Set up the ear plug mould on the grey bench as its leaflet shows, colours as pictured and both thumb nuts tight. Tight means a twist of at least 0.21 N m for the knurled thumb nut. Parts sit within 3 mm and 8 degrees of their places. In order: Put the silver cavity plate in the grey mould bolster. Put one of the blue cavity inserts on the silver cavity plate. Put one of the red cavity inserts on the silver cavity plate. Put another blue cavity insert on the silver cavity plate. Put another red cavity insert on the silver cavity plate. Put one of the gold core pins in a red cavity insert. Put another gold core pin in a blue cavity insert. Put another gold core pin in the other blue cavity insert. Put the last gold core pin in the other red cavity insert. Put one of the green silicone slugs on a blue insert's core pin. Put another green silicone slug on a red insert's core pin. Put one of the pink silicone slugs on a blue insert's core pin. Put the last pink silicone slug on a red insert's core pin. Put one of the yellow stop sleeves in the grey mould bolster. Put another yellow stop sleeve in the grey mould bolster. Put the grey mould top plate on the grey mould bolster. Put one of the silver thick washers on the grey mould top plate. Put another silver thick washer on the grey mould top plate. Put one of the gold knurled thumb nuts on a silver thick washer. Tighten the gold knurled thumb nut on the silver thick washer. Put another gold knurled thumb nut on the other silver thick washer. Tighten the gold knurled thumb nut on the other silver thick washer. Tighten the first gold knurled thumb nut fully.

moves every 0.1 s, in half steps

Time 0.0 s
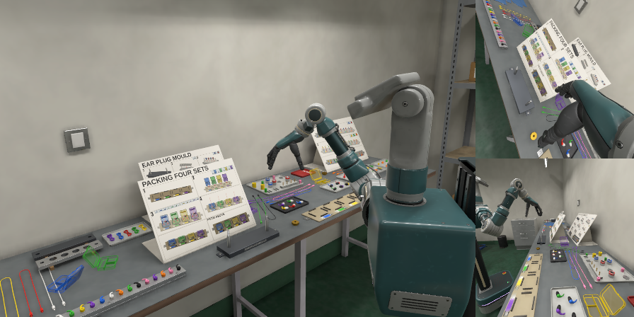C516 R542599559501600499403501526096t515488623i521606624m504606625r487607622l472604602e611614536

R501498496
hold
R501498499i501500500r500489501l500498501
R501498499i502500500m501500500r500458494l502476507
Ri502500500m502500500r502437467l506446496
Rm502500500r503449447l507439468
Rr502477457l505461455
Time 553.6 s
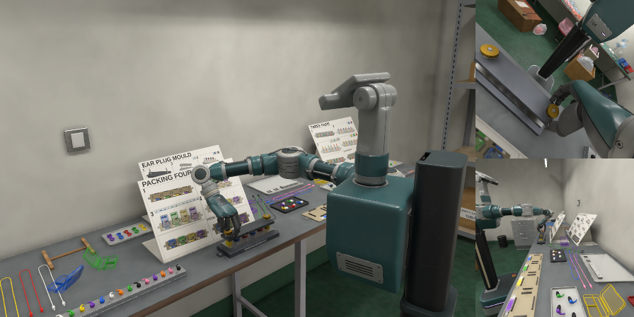C516 R487648528500600500575500434036t515521624i524573626m507573625r490540566l479539560e545589543

Rt500501500i500498500m500499500
Rt500505500i500494500m500495500
hold
R501498498500500500500t500504500i500494500m500495500
Rt500504500i500494500m500495500
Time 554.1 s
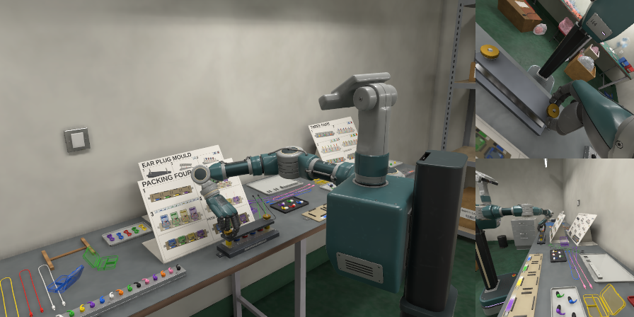C516 R486648528500600500575501434027t515525624i524567626m507568625r490540566l479539560e545589543

R500498496t500499500i500494500m500495500
Ri500494500m500495500
Rt501509498i499495498m500497498r500500499l500500499
Rt502522494i498491496m499492496r500500497l500500498
Rt503531489i497486494m499487493l501500497
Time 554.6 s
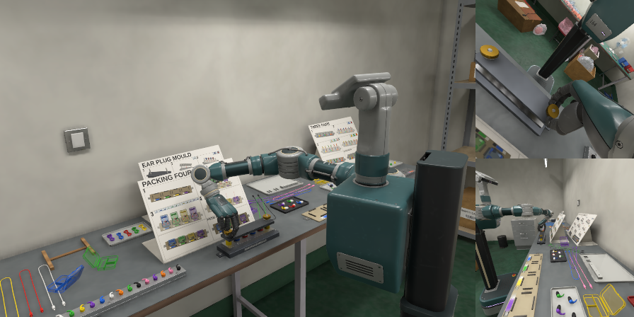C516 R486648528500600500575500434022t515527624i524563625m507564625r490540565l479539559e545589543

Ri498484494m499486494r500500497
R502498496500530500500t502529489m499485494r500500497l501501497
R502498496499574502500r500500497
R502500496499604502500r500500497l500500498
R502500496499612502500r500500497l500500498
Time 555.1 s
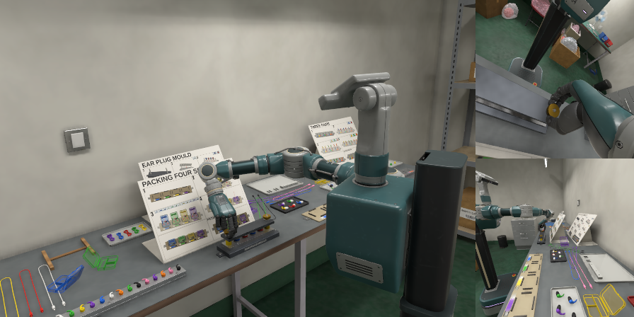C516 R486648528500600501542501409019t514528624i525562625m506564625r490540560l479540555e553591549

R500500496499612502500
R500498496499612502500t504529489r500501498l500501498
R502500496499612502500
R501500498499612502500
R501500498498602504500r499501499l500501499
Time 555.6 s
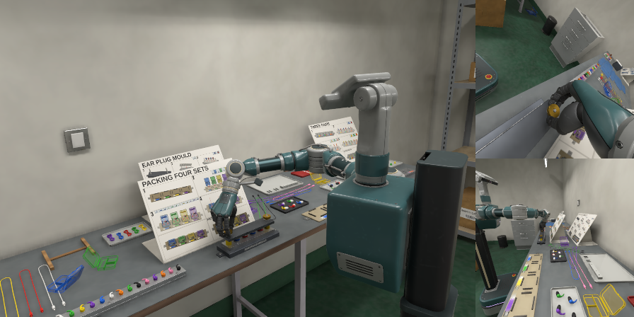C516 R486648528500600501448501414019t514528624i525561625m506564625r491541558l479541552e576592561

R500500496498588504500e543410506
R500500496499580502500e520382494
R501500498500574500500t506530489m500485493r500501499e505392485
R501500498499566502500
R501500498500562500500e497454488
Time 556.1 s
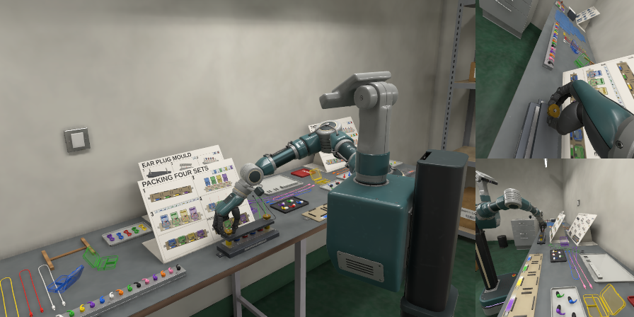C516 R486648528500600500406500466019t513528624i525561625m506564625r490542557l478541551e582570560

R503500497500562500500e499490497
R503500499500568500500e499526506
R501500498502574501500e491536507
R500500500502582501500t508529489r500501499
R500500500502596501500
